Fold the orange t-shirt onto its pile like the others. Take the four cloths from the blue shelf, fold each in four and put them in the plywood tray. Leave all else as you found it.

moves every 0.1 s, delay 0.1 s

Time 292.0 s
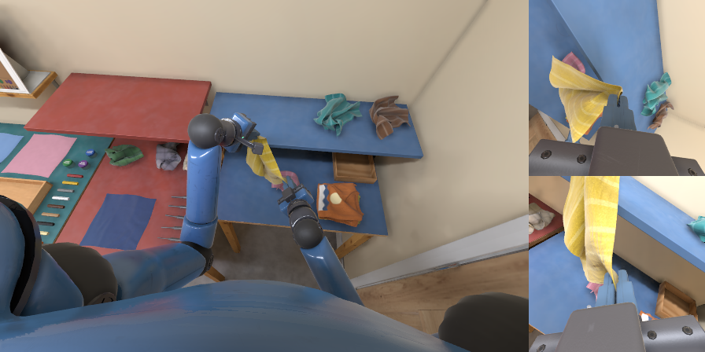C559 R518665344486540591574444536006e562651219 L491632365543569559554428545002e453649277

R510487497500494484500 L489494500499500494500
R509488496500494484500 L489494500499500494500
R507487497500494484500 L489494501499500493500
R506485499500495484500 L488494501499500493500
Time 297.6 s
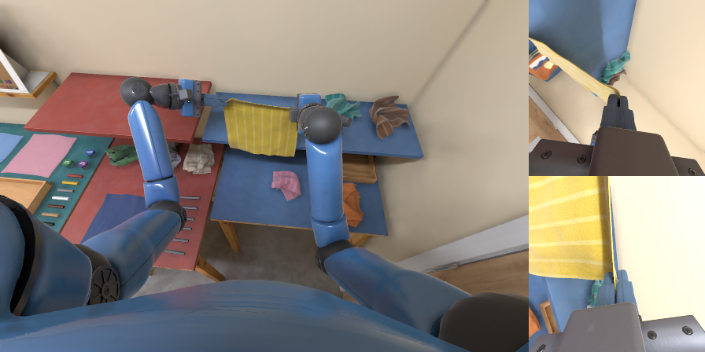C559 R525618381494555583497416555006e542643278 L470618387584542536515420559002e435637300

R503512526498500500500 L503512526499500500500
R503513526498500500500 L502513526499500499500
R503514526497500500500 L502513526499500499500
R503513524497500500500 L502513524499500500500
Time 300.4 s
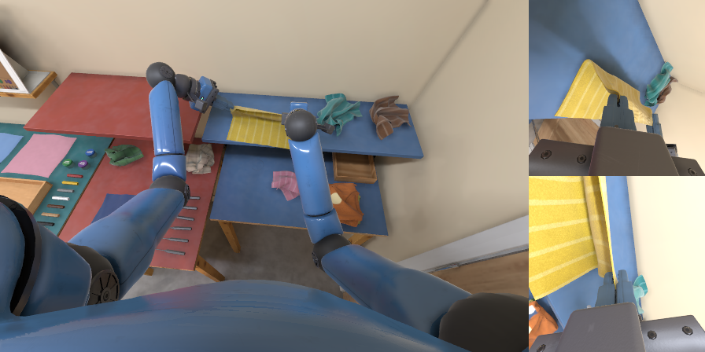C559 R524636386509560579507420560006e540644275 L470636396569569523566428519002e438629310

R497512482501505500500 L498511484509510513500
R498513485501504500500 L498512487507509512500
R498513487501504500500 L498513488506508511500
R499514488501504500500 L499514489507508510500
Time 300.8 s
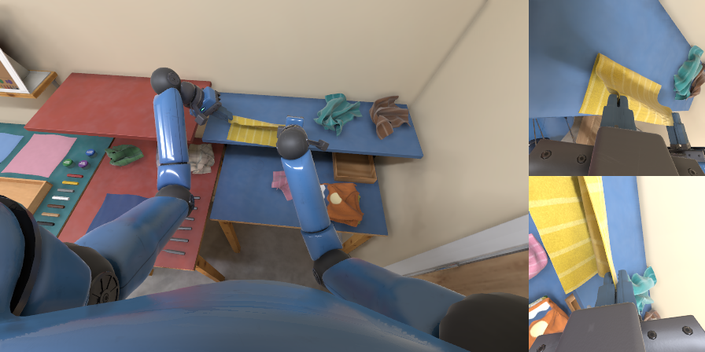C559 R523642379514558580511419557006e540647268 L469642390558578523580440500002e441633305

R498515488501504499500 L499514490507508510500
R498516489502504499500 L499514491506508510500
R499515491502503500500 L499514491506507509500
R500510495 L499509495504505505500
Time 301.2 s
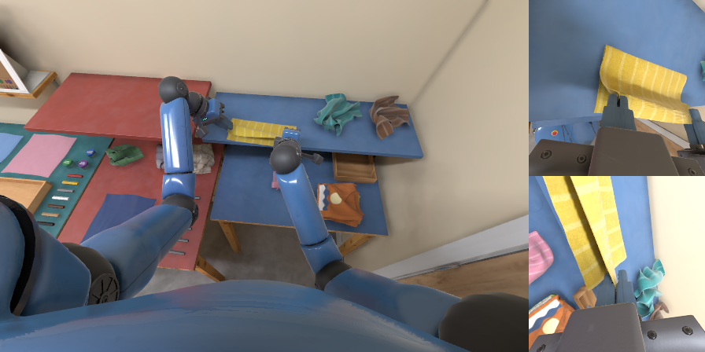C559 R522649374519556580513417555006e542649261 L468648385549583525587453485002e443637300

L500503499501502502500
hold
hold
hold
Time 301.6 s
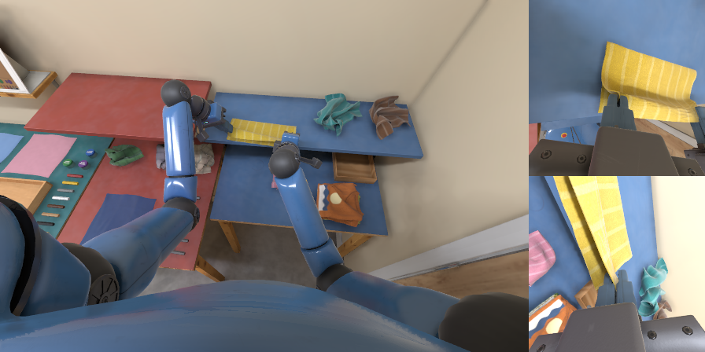C559 R522650374519556580513417555006e542649261 L468649385548584525588455483002e443637300

L500499499
hold
R500500500500501500500 L500501500
R500502502 L501503503
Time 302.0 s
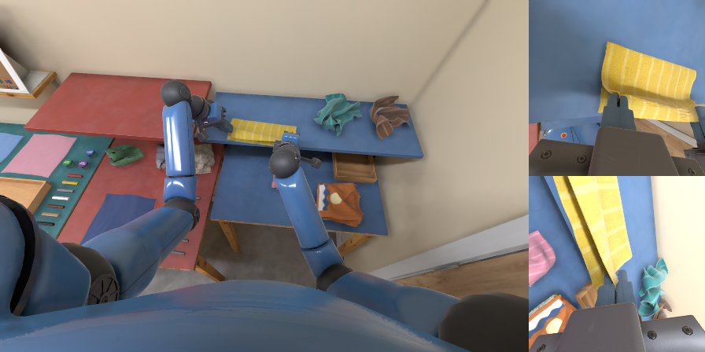C559 R522650374520556580514417555006e541649261 L468649385548584525587455483002e443637300

R500503503 L501504504
R501503504 L500504504
R501503504 L500504504501499500500
R501502503 L501504503
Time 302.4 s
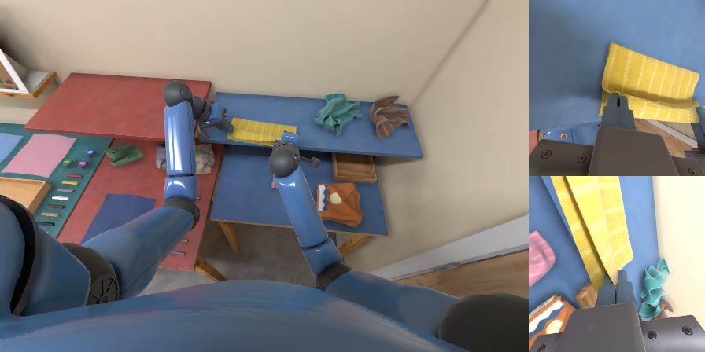C559 R522651376520556580514417555006e541649261 L468651387548584526588455483002e443637300

R500501501 L501502501
hold
hold
R503488503498500500500 L502487505505498497500
R505476508496499501500 L504475510509495495500
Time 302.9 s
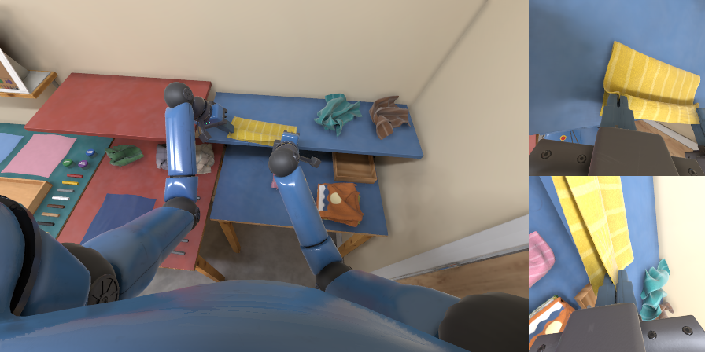C559 R522652376520556580514417555006e541649262 L469652388548584526588455483002e443637300

R505473511496498501500 L505473513510494495500
R506476513496498501500 L505475515510495495500
R506478516 L505478517507497497500
R506480518 L506481520
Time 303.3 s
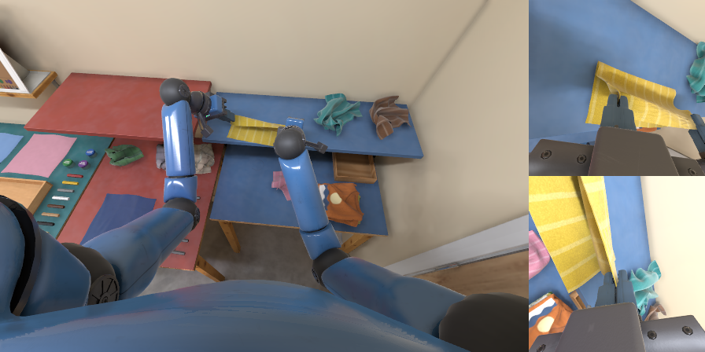C559 R525640382517561577513421560006e539644274 L471640394552574543585450483002e444637301

R506483522 L506483523
R506484526 L506484526
R506485529 L506486528
R506488528500499500500 L506488527
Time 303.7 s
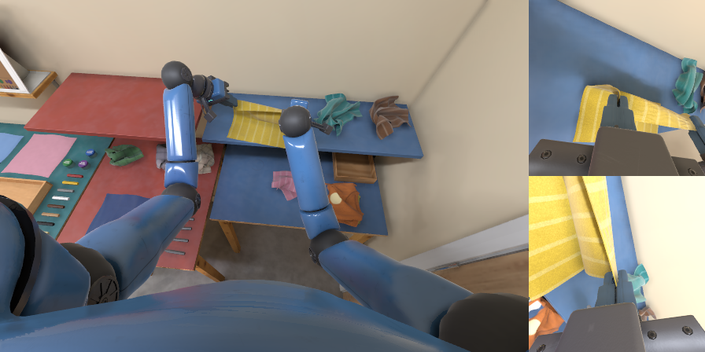C559 R527633390517562577513421560006e538640282 L473633403552574543585450483002e444631309

R504493517 L503492517
L501497505
hold
hold
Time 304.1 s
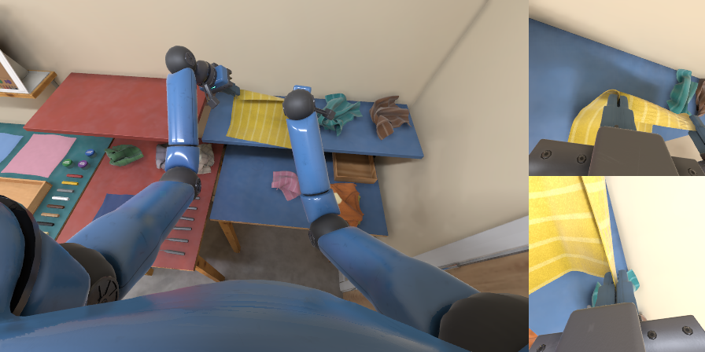C560 R529630398517562577513421561006e538636287 L475630411552574543585450483002e445625314

hold
hold
L499501501
hold
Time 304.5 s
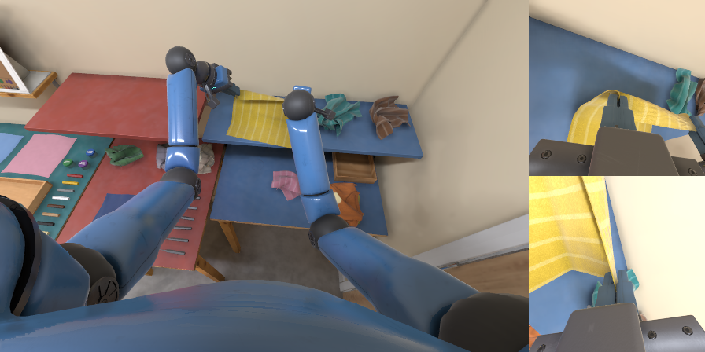C559 R529630398517562577513421560006e538636288 L475630411552574544585450483002e445625315

hold
hold
hold
R498503497 L498503498
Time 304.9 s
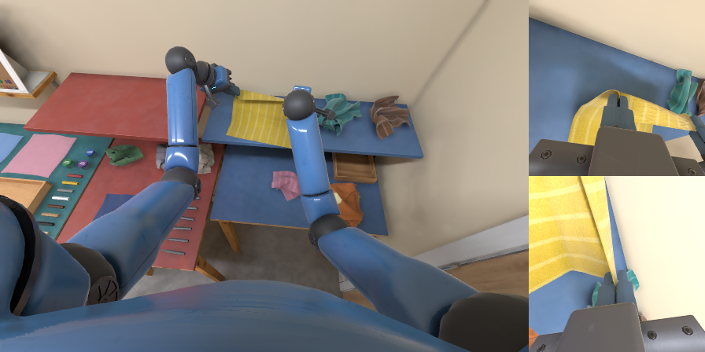C559 R529630398517562577513421560006e538636288 L475630411552574543585450483002e445625315

R496507495 L497507498
R495509493 L497509497
R496510491501501500500 L497510495
R496512489502504500500 L497511492496503502500
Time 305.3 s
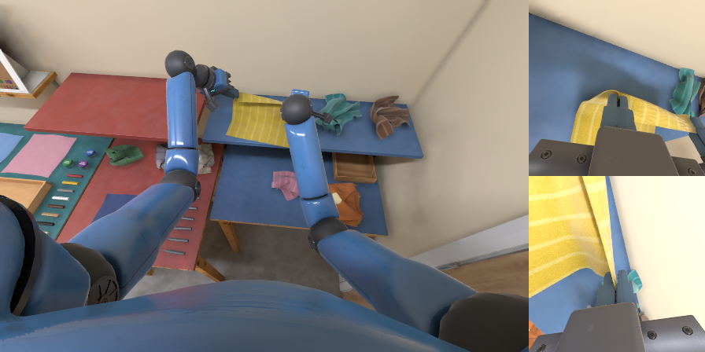C559 R527633396517561577513421560006e538638284 L474633410552574543585450483002e444627313

R496513486503506499500 L496512488491508504500
R496514484504507499500 L496513485489510506500
R496515484504507499500 L496515483490509506500
R496516484503505499500 L496516483494506504500
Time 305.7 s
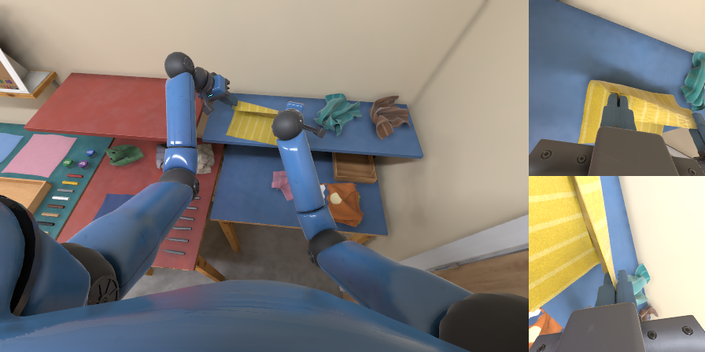C559 R525639390525557578517418555006e537643277 L472639404551581528586453480002e444624315

R496516483 L496516483
R496515483 L496515483
R496514484 L496514484
R496512487 L496512486
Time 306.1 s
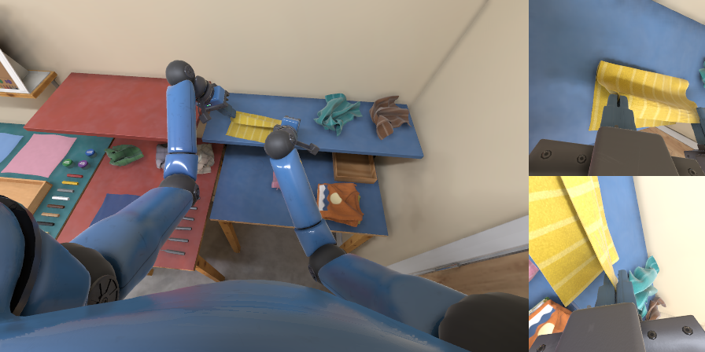C559 R524646383528556578518417552006e538645270 L470646398550584523586455478002e444629311

R497510490 L497510489
R498509491 L498509492
R498508493 L498508493
R499504496
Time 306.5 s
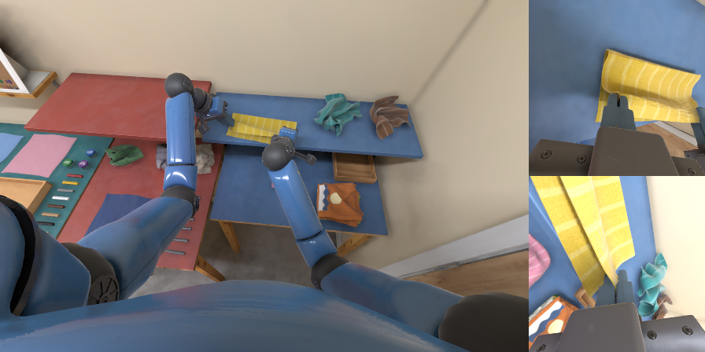C559 R522650378528555579518417552006e539647266 L469651393550583523586455478002e443633306

L500501498
hold
hold
R500500499
R499500496 L499499498
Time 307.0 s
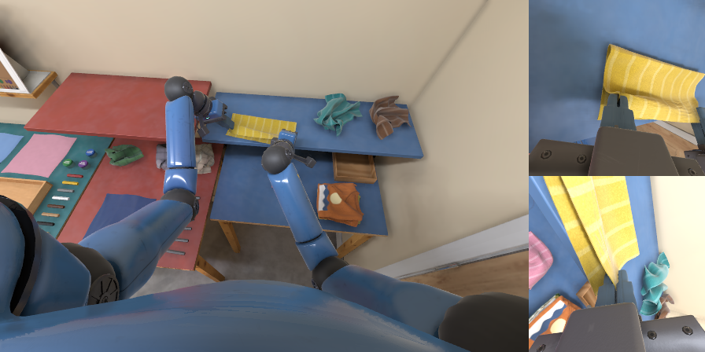C559 R522651377527556578518417552006e539648265 L469652392550584523586455478002e443634305

R498500492 L499499496
R498500492 L499500495
R498499494499500500503 L499499496499500500510
R499499498 L501499498499500500507
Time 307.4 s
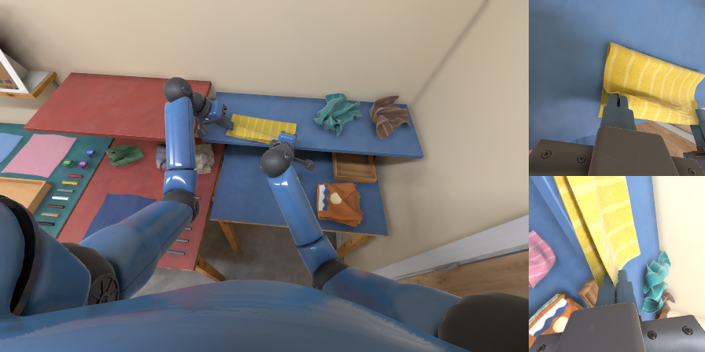C559 R521652375527556578518417553006e539648263 L468652390550584523586454478002e443635304

R500498501500500500511 L503499499500500500515
R501497502 L504498499
R502495503500500500520 L505497499500500500524
R501496502 L504497499
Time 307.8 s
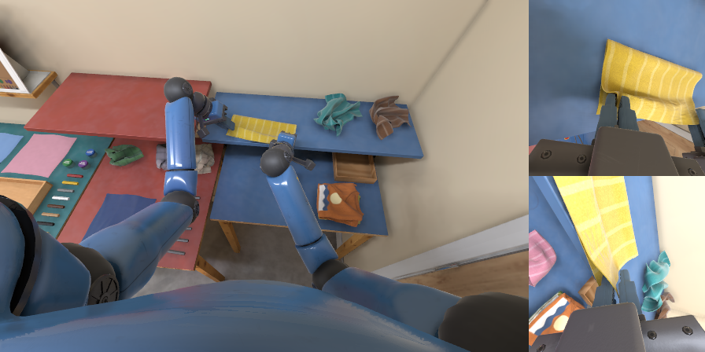C559 R521651375527556578518417553024e539648263 L469651390550584523586454479009e443635303

R500497501 L503498499
hold
L500499499
R499499497502498500500 L498497500503501502500
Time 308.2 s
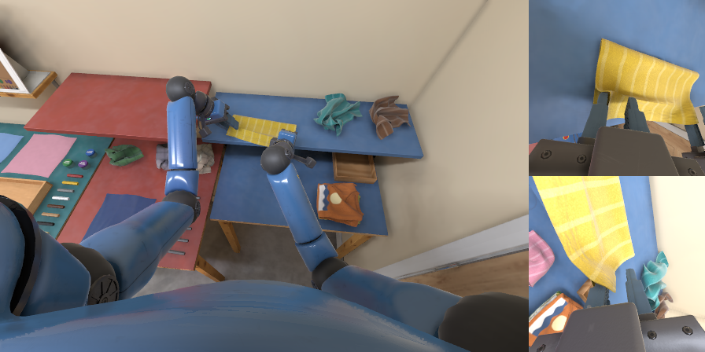C559 R521650376527556578518417553026e539648264 L471650389550584523586454479026e444635304

R498499492505496499503 L496495500506502505500
R497499485506496498500 L493491499507503505500
R496498479506497498504 L490487499507503505503
R494497474506497498500 L486483499506503505500
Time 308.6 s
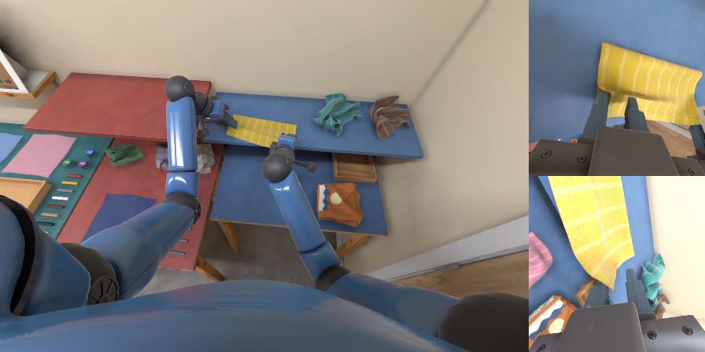C559 R520650372525551582515414549026e541650258 L469648389546584527588461473026e444636302

R493497473506496499500 L484482499506502505500
R496498483 L489489500504501503500
R499500494
hold
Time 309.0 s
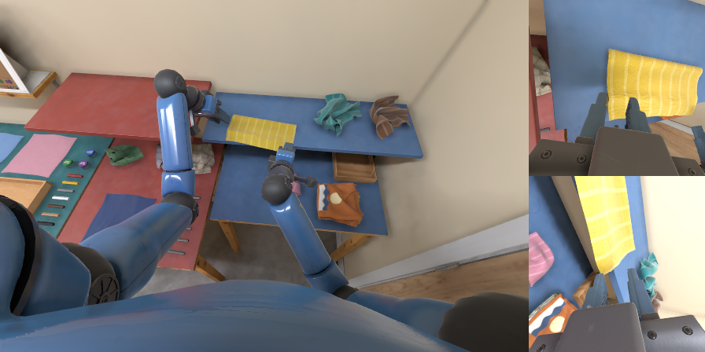C559 R518648362521544587511410543030e546652249 L463642389541585533589469467029e443635303

hold
R500500501
hold
L500499499
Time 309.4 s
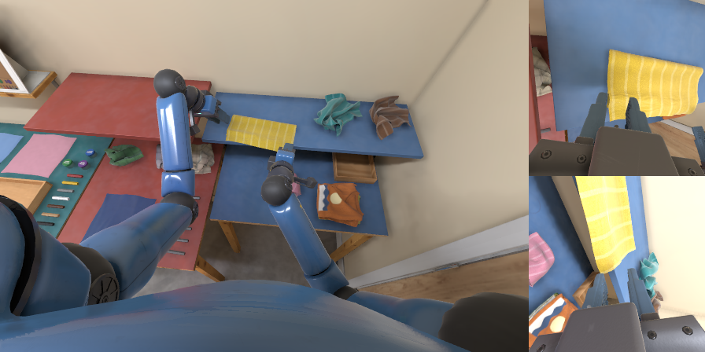C559 R518649362522545587511410543030e545652248 L463642389542585533589469467029e442635303

hold
hold
R498501499501500499500 L502500501501502503500
R496502497502499499503 L505500502502505506500
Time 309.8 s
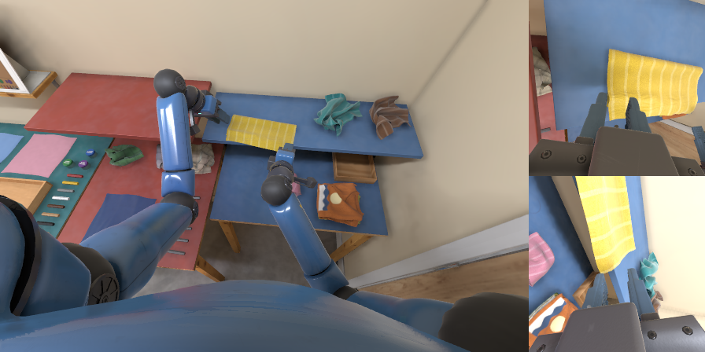C559 R518649362522544587511410543030e546652248 L463642389541585533589470467029e443635303

R494503495502498499500 L508500502503507509500
R492503494503498499505 L509501502503509512500
R492504494504498499500 L510500503503510513500
R491505494503498499500 L510500504503510513500
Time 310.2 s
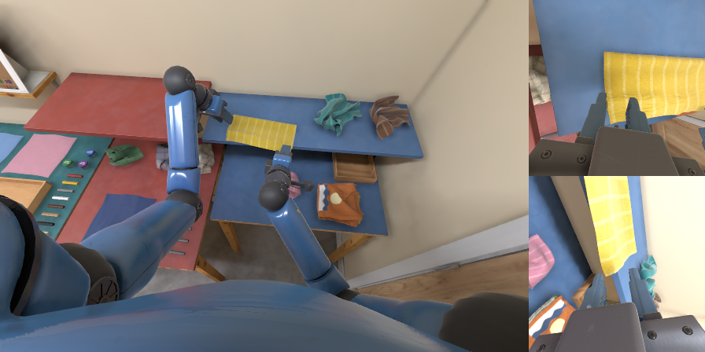C559 R515650360521541589509409540035e547652246 L466642390533588533589482457029e446634304

R491505494503498499500 L509500504502511513500
R491504495503497499505 L509500504502512512500
R491504495503498499500 L510500505502512511500
R490504495504498500500 L510500504501512511500
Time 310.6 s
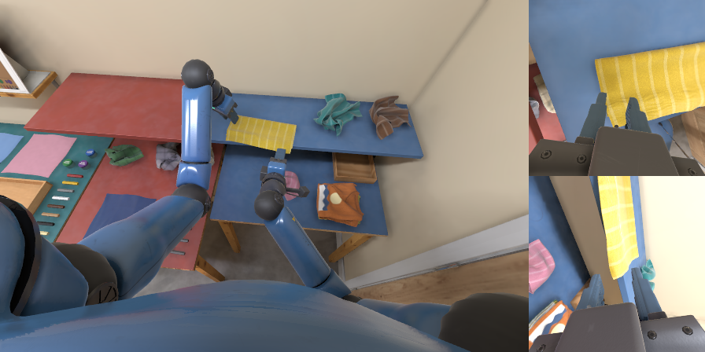C559 R511652357518536592506407535040e548653243 L471642392520593531580503440029e453631308

R490503496504498500500 L511499504501513510500
R491502496504498499505 L512497505501514509500
R490502496504498499500 L512497505500515508500
R489502497504498500500 L513497505500515507500
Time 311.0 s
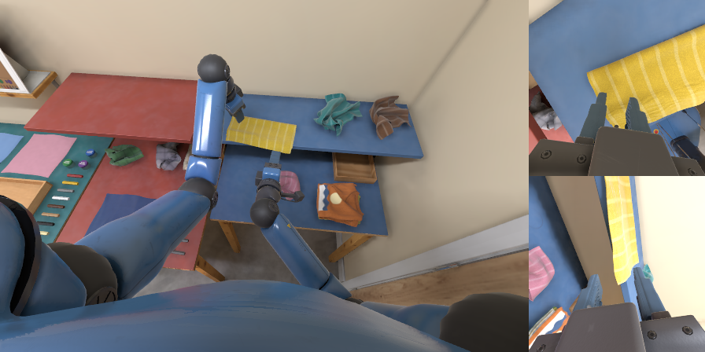C559 R506654356515530594504405530045e549653241 L476642395512595529564515425029e457627311

R489501498504498500500 L513498505499516505500
R489500498503498500500 L513498505499516504500
R489501498503498500500 L513500504499516504500
R489501498504498500504 L512502504498516505500
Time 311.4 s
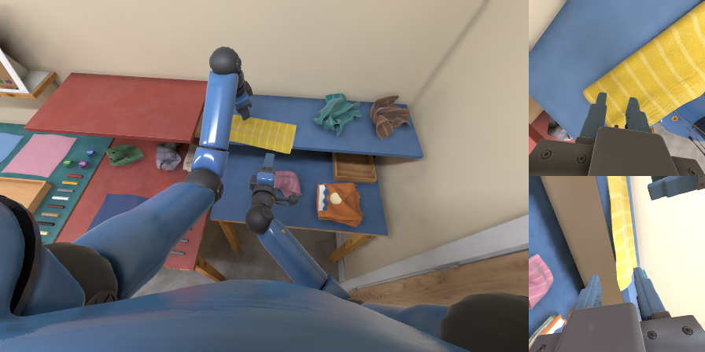C559 R502654355513525596503403525045e549653241 L481641397511596525546518413029e460624314

R489502498504498499500 L512503504497516504500
R490503499503498499505 L512504504496515504500
R489503499503498500500 L510505504496515504500
R489503499503498500505 L509506504495516504500
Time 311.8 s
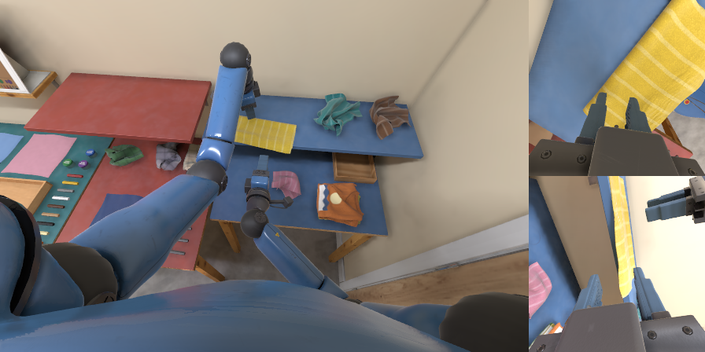C559 R497655354510519598502402519050e548653242 L487643399509598517519515403029e464618319

R489502499503498499500 L508507503495516503500
R488503499504498499500 L507507502495515503500
R488503499504498500500 L505507501494515503500
R488502500503498500500 L504507500494515502500
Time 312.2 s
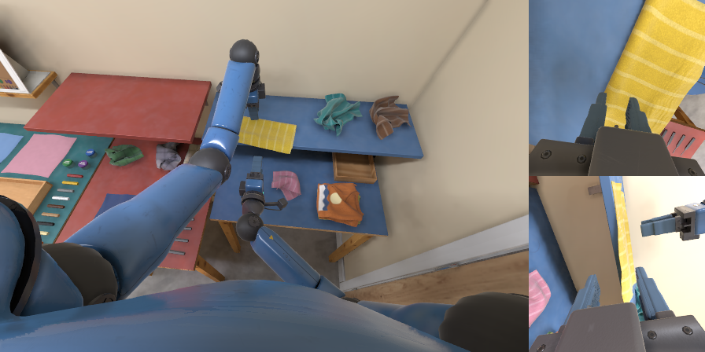C559 R492657354507514599500401514050e547653242 L490646400507600507494507400029e466611323

R490501500502499500503 L503506500495512502500
R493501500502499500500 L501504500497508501500
L500502500499504500500
hold
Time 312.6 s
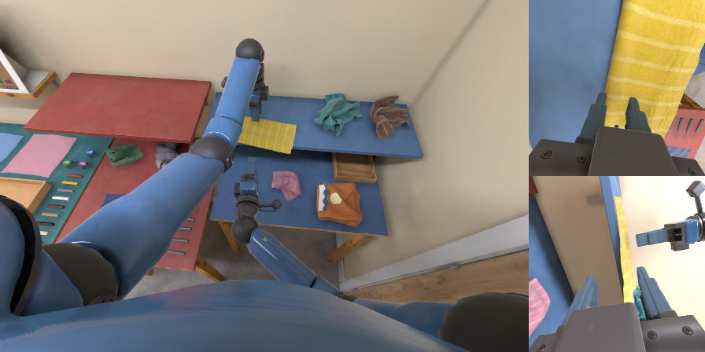C559 R488658354505510599500401510053e545653243 L491649400505600499478500403029e467607325

L500499499
hold
L500500500
L500501502
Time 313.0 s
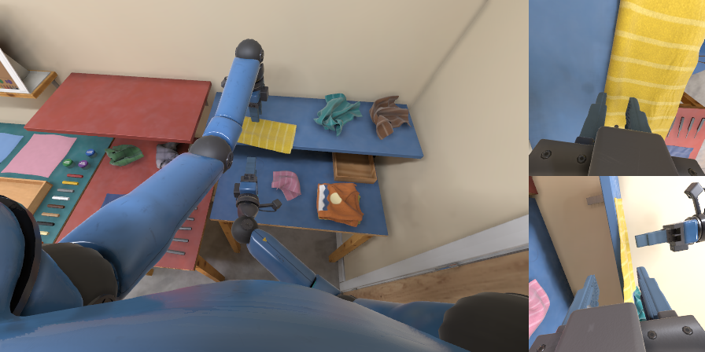C559 R488657354505510599500401510053e545653243 L491649400506600499477500403029e467607325

L501502504500500501500
L501503504
L501504503
L500504502
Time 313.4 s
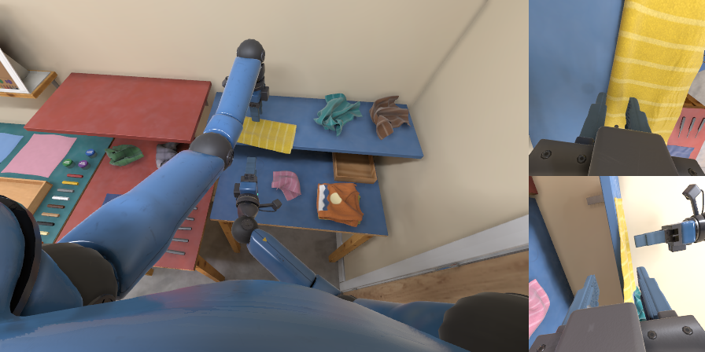C559 R488657354505510599500401510053e545653243 L492650401505600499477500403029e468605326

L500504501
L500504501
L500504501
L500505500
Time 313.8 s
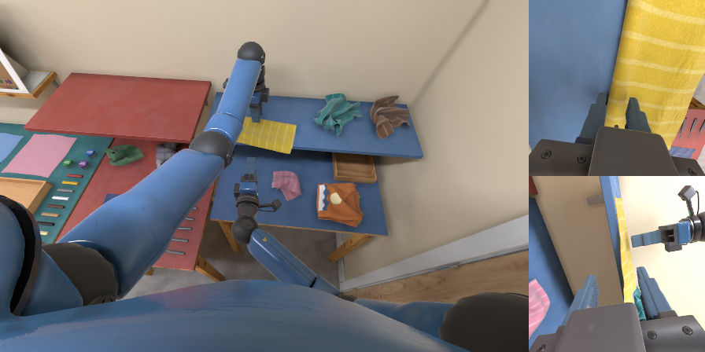C559 R488657354505510599500401510053e545653243 L492652402505600499477500403029e468604327

L500505500
L500503500499500500500
hold
hold
